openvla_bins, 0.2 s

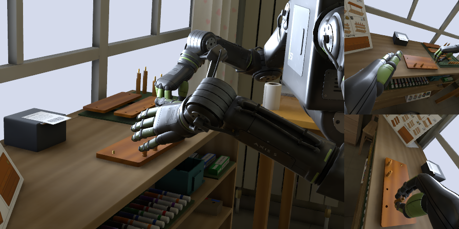R 0 2 1504, -6 98 19, -77 8 -64, 4, tips 15 38 124, 24 56 125, 7 57 125, -10 42 56, -22 41 51. L 31 34 1090, 32 38 87, 92 8 -37, 30, tips 56 -104 75, 26 -144 96, 5 -154 102, -17 -144 97, -39 -121 88. Base. Camera 469, 6 -96 -26

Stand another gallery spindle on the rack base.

120 142 104 128 119 124 0 128 128 128 128 128 128 128 128 128 128 128 128 128 128 128 128 128 128 128 128 128 78 128 128 128 128 128 128 128 128 128 128 128 128 128 128 128 128 128 128
